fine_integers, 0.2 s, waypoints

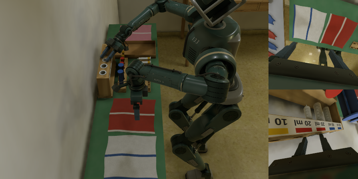R 604 -145 175, 60 63 -49, -71 70 2, 41. L 394 367 301, 0 0 -100, 0 -100 0, 110. Base. Camera 346 1184 1195, 5 -72 -69, -100 -3 -4
60419,-14509,17511,-8158,19635,4954,4090,39414,36743,30142,-31412,-5,-5,11000,0,0,0

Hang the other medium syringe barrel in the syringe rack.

60419,-14481,17526,-8170,19632,4952,4090,39416,36745,30141,-31413,-5,-5,11000,2,3,-1
